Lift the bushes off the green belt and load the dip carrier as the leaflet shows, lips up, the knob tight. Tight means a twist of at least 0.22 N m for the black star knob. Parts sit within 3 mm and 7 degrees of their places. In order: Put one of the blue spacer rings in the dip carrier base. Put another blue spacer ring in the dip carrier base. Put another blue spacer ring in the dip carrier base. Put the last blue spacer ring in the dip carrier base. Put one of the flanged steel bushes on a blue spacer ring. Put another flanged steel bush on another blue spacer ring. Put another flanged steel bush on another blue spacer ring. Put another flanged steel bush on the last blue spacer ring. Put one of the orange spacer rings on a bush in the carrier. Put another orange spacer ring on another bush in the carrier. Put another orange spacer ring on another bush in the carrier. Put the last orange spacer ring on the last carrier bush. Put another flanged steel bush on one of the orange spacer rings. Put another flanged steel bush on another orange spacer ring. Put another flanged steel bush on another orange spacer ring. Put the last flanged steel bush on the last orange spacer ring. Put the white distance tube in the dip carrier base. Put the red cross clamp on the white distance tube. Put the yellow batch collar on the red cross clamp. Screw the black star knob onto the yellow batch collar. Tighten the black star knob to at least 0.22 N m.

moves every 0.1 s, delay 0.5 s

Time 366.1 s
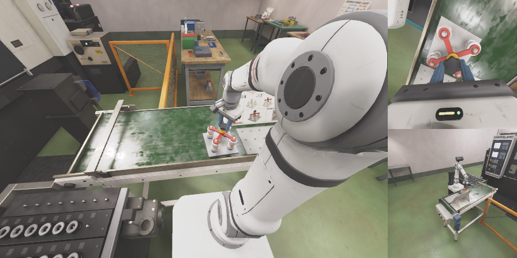C548 R535619358500600500450500587034e533518276 E494548

R499500501500562499500
R499500501500562499500
R499500502500562499500
R499500502500562499500
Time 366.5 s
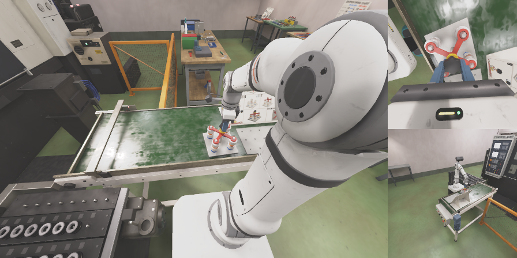C548 R535619358499600500532500595034e533518275 E494548

R500500502500562499500
R500500502500562499500
R500500502500562499500
R500500502500562499500
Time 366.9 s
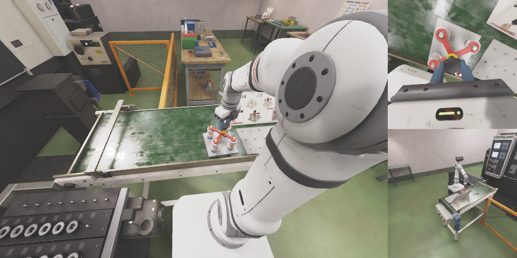C548 R535619358500600500593500538034e533518275 E494548

R500500502500562499500
R500500501500562499500
R500500501500562499500
R500500501499562499500
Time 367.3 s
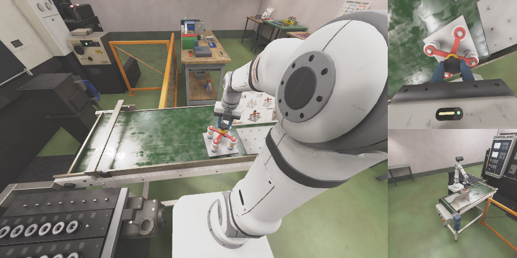C548 R535619358499600500589501455034e533518275 E494548

R500500501499562499500
R500500501499562499500
R500500501500561500500
R500500501500555500500
